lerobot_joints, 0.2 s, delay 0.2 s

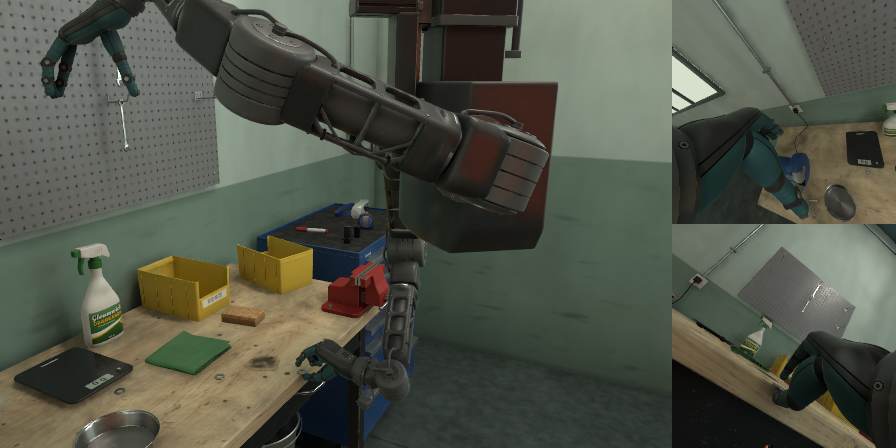R joints -14 23 -64 83 -87 -103 124, 265 -211 9, 66 -49 -57, 46 -34 82, 10, tips 15 29 125, 15 64 125, 6 43 75, -10 40 66. L joints 110 5 -70 63 66 -98 53, 609 -30 659, 0 0 -100, -100 0 0, 96, tips 15 12 123, 21 -106 124, 4 -106 125, -13 -107 122. Torso joints 586. Base. Camera 355 886 670, -15 -95 -26, -99 15 0
{"right_j1.pos": -14.0, "right_j2.pos": 22.8, "right_j3.pos": -64.0, "right_j4.pos": 82.7, "right_j5.pos": -87.3, "right_j6.pos": -103.3, "right_j7.pos": 124.0, "right_grip.pos": 10, "right_thumb_x.pos": 14.7, "right_thumb_y.pos": 28.9, "right_thumb_z.pos": 124.6, "right_index_x.pos": 15.1, "right_index_y.pos": 63.8, "right_index_z.pos": 125.3, "right_middle_x.pos": 6.3, "right_middle_y.pos": 43.4, "right_middle_z.pos": 74.6, "right_ring_x.pos": -10.0, "right_ring_y.pos": 40.3, "right_ring_z.pos": 66.2, "left_j1.pos": 110.4, "left_j2.pos": 5.0, "left_j3.pos": -69.5, "left_j4.pos": 62.7, "left_j5.pos": 66.4, "left_j6.pos": -98.4, "left_j7.pos": 53.0, "left_grip.pos": 100, "left_thumb_x.pos": 15.1, "left_thumb_y.pos": 12.0, "left_thumb_z.pos": 123.1, "left_index_x.pos": 21.1, "left_index_y.pos": -105.7, "left_index_z.pos": 124.2, "left_middle_x.pos": 4.0, "left_middle_y.pos": -106.2, "left_middle_z.pos": 125.3, "left_ring_x.pos": -12.5, "left_ring_y.pos": -106.9, "left_ring_z.pos": 121.5, "t1.pos": 585.8, "forward.pos": 0.0, "left.pos": 0.0, "turn_left.pos": 0.0}

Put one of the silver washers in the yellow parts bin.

{"right_j1.pos": -16.1, "right_j2.pos": 22.9, "right_j3.pos": -61.6, "right_j4.pos": 85.0, "right_j5.pos": -89.5, "right_j6.pos": -102.0, "right_j7.pos": 122.6, "right_grip.pos": 10, "right_thumb_x.pos": 14.8, "right_thumb_y.pos": 29.1, "right_thumb_z.pos": 124.6, "right_index_x.pos": 15.0, "right_index_y.pos": 63.8, "right_index_z.pos": 125.3, "right_middle_x.pos": 6.2, "right_middle_y.pos": 43.4, "right_middle_z.pos": 73.9, "right_ring_x.pos": -9.8, "right_ring_y.pos": 40.2, "right_ring_z.pos": 65.7, "left_j1.pos": 110.4, "left_j2.pos": 5.0, "left_j3.pos": -69.5, "left_j4.pos": 62.7, "left_j5.pos": 66.4, "left_j6.pos": -98.4, "left_j7.pos": 53.0, "left_grip.pos": 100, "left_thumb_x.pos": 15.1, "left_thumb_y.pos": 12.0, "left_thumb_z.pos": 123.1, "left_index_x.pos": 21.1, "left_index_y.pos": -105.7, "left_index_z.pos": 124.2, "left_middle_x.pos": 4.0, "left_middle_y.pos": -106.2, "left_middle_z.pos": 125.3, "left_ring_x.pos": -12.5, "left_ring_y.pos": -106.9, "left_ring_z.pos": 121.5, "t1.pos": 585.8, "forward.pos": 0.0, "left.pos": 0.0, "turn_left.pos": 0.0}
